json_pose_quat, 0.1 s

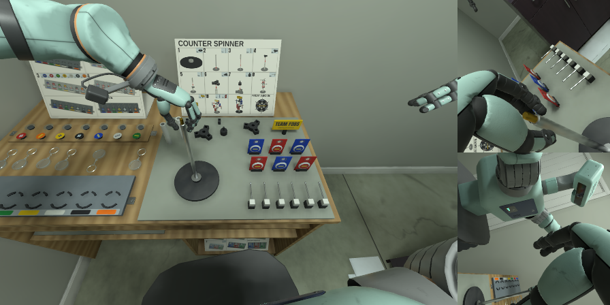R 314 -411 351, 14 59 -80, -56 71 43, 81, tips 13 -10 103, 18 89 104, 3 90 105. L 420 30 264, -1 0 -100, 16 99 0, 18, tips 13 -24 105, 20 -54 105, 5 -54 105. Base. Head -10 48. Camera 111 -16 551, 60 -12 -79, -18 -98 1
{"right": {"position": [0.314, -0.411, 0.351], "rotation": [0.153, -0.258, 0.913, 0.277], "gripper": 0.081, "thumb": [0.013, -0.010, 0.103], "index": [0.018, 0.089, 0.104], "middle": [0.003, 0.090, 0.105]}, "left": {"position": [0.420, 0.030, 0.264], "rotation": [0.004, -0.080, -0.997, 0.001], "gripper": 0.018, "thumb": [0.013, -0.024, 0.105], "index": [0.020, -0.054, 0.105], "middle": [0.005, -0.054, 0.105]}, "base": [0.000, 0.000, 0.000], "head": [-0.181, 0.837]}

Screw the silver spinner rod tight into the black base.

{"right": {"position": [0.313, -0.411, 0.351]}, "left": {"position": [0.419, 0.030, 0.265], "rotation": [0.003, -0.082, -0.997, 0.001], "gripper": 0.011, "thumb": [0.012, -0.030, 0.105], "index": [0.020, -0.049, 0.105], "middle": [0.005, -0.049, 0.105]}}
